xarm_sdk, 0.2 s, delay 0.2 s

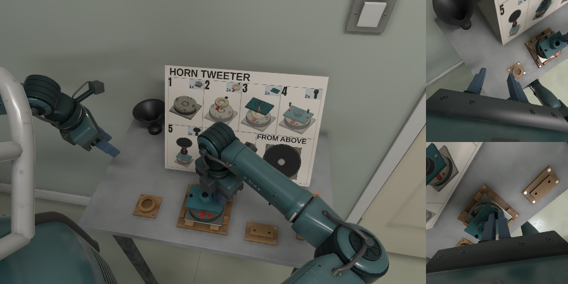R 422 -105 69, -1 -1 -100, -38 -92 1, 7. L 400 179 173, 31 -20 -93, -54 -84 0, 47. Base. Camera 72 -273 709, 60 30 -74, 40 -91 -5
right.set_servo_cartesian([422.5, -104.7, 68.6, 179.6, 0.2, -22.5])
right.set_gripper_position(56)
left.set_servo_cartesian([399.9, 179.4, 173.2, -179.9, -21.8, -32.9])
left.set_gripper_position(366)
base.move(0.0, 0.0, 0.0)

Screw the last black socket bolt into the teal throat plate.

right.set_servo_cartesian([423.3, -104.5, 68.7, 180.0, 0.1, -79.6])
right.set_gripper_position(0)
left.set_servo_cartesian([400.1, 179.4, 173.1, -179.9, -21.8, -32.9])
base.move(-0.1, -0.1, 0.0)
